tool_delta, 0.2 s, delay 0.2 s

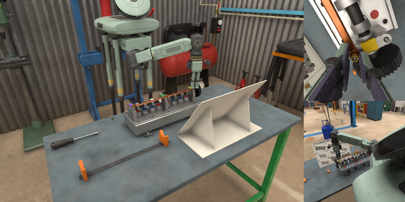R 228 469 1073, 0 100 0, -7 0 100, 15. Base. Camera 652, -1 47 88, 100 3 0

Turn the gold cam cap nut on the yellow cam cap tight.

R501502499500500448500
